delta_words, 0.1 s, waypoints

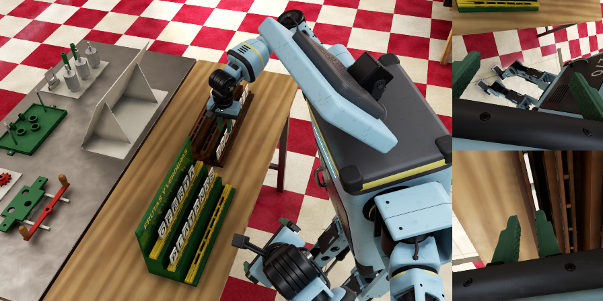R -53 1123 1160, 0 100 0, -95 0 32, 20. L 49 839 504, -14 71 69, 65 -46 60, 110. Base. Camera 1253, -3 73 68, 100 4 0

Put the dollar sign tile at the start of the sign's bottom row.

R right 20 down 10 away 90 tipaway 0 L right 0 tipaway 0 B500500500
